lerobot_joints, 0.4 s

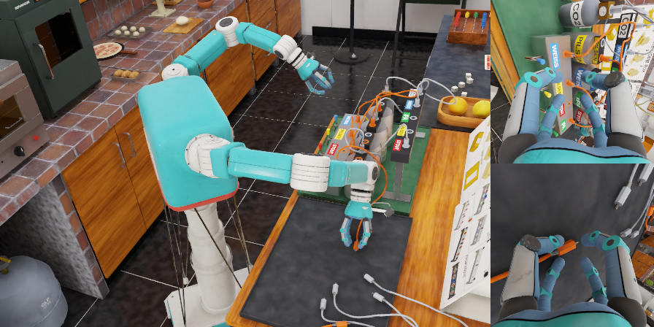R joints 87 75 -110 97 -90 91 30, 377 -509 34, -36 -46 -81, -91 0 41, 35, tips 0 -24 123, 25 0 123, 0 25 123, -25 0 123. L joints 97 54 -79 102 -103 48 80, 569 71 238, 56 -45 -69, 82 18 55, 36, tips 0 25 123, 25 0 123, 0 -25 123, -25 0 123. Torso joints 453. Base. Camera -155 -1440 1138, 19 78 -59, 94 -31 -11
{"right_j1.pos": 87.0, "right_j2.pos": 75.2, "right_j3.pos": -109.5, "right_j4.pos": 97.0, "right_j5.pos": -90.3, "right_j6.pos": 91.5, "right_j7.pos": 30.3, "right_grip.pos": 28, "right_thumb_x.pos": 0.0, "right_thumb_y.pos": -23.7, "right_thumb_z.pos": 122.9, "right_index_x.pos": 25.1, "right_index_y.pos": 0.0, "right_index_z.pos": 123.2, "right_middle_x.pos": 0.0, "right_middle_y.pos": 25.1, "right_middle_z.pos": 123.4, "right_ring_x.pos": -24.6, "right_ring_y.pos": 0.0, "right_ring_z.pos": 122.7, "left_j1.pos": 96.9, "left_j2.pos": 54.2, "left_j3.pos": -78.7, "left_j4.pos": 101.9, "left_j5.pos": -102.8, "left_j6.pos": 48.4, "left_j7.pos": 80.2, "left_grip.pos": 29, "left_thumb_x.pos": 0.0, "left_thumb_y.pos": 24.7, "left_thumb_z.pos": 123.1, "left_index_x.pos": 24.8, "left_index_y.pos": 0.0, "left_index_z.pos": 123.1, "left_middle_x.pos": 0.0, "left_middle_y.pos": -24.7, "left_middle_z.pos": 123.3, "left_ring_x.pos": -24.8, "left_ring_y.pos": 0.0, "left_ring_z.pos": 123.0, "t1.pos": 453.0, "forward.pos": 0.0, "left.pos": 0.0, "turn_left.pos": 0.0}

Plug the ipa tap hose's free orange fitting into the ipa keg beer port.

{"right_j1.pos": 86.4, "right_j2.pos": 74.8, "right_j3.pos": -109.6, "right_j4.pos": 96.5, "right_j5.pos": -90.4, "right_j6.pos": 90.9, "right_j7.pos": 30.2, "right_grip.pos": 8, "right_thumb_x.pos": 0.0, "right_thumb_y.pos": -13.5, "right_thumb_z.pos": 123.1, "right_index_x.pos": 11.2, "right_index_y.pos": 0.0, "right_index_z.pos": 122.9, "right_middle_x.pos": 0.0, "right_middle_y.pos": 12.2, "right_middle_z.pos": 123.4, "right_ring_x.pos": -14.6, "right_ring_y.pos": 0.0, "right_ring_z.pos": 123.1, "left_j1.pos": 96.9, "left_j2.pos": 54.1, "left_j3.pos": -78.7, "left_j4.pos": 101.8, "left_j5.pos": -102.8, "left_j6.pos": 48.5, "left_j7.pos": 80.2, "left_grip.pos": 29, "left_thumb_x.pos": 0.0, "left_thumb_y.pos": 24.8, "left_thumb_z.pos": 123.1, "left_index_x.pos": 24.6, "left_index_y.pos": 0.0, "left_index_z.pos": 123.3, "left_middle_x.pos": 0.0, "left_middle_y.pos": -24.7, "left_middle_z.pos": 123.6, "left_ring_x.pos": -24.7, "left_ring_y.pos": 0.0, "left_ring_z.pos": 123.1, "t1.pos": 452.9, "forward.pos": -0.1, "left.pos": 0.0, "turn_left.pos": 0.0}
